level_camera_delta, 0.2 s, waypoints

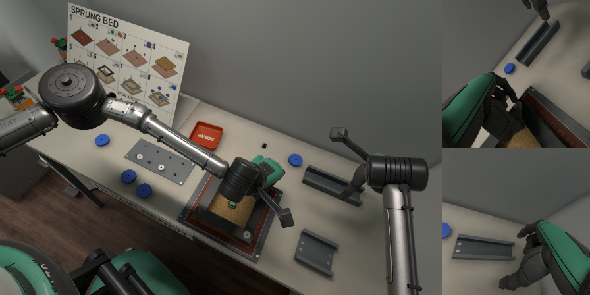R 346 497 242, 0 100 0, 78 0 62, 58, tips 15 -3 124, 15 97 125, 6 44 74, -10 40 66, -22 39 60. L 138 563 251, 3 100 3, -73 4 -68, 4, tips 18 -33 106, 19 -59 108, 6 -45 64, -10 -42 58, -22 -41 52. Base. Camera 603, 3 83 56, 100 -4 0

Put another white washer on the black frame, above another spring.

R500500500500500500499t500501500m500500500r500500500l500500499 L501503500500500500496t500497498i501505498m500500500r500500500l500500500 B500500500
